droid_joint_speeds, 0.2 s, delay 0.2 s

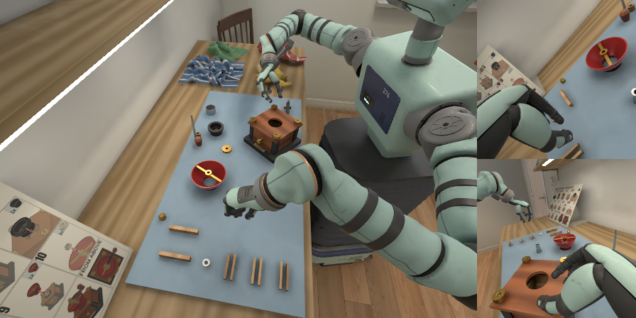R joints 64 80 -45 127 124 -41 51, 416 -87 150, -40 69 -60, 87 49 -1, 18, tips 13 18 104, 13 60 105, 5 36 62. L joints 64 79 -31 102 104 -88 49, 568 322 142, -2 1 -100, -97 25 3, 5, tips 13 -26 104, 13 -52 105, 5 -37 63. Torso joints 181. Camera 598 555 594, -6 -65 -76, -100 9 0

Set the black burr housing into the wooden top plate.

[-0.01, 0.02, 0.01, 0.01, 0.02, 0.00, -0.01, 0.78, 0.000, 0.000, 0.000, 0.000, 0.000, 0.000, 0.000, 0.000, 0.000, 0.00, 0.00, 0.00, 0.00, 0.00, 0.00, 0.00, 0.93, 0.000, 0.000, 0.000, 0.000, 0.000, 0.000, 0.000, 0.000, 0.000, 0.000]
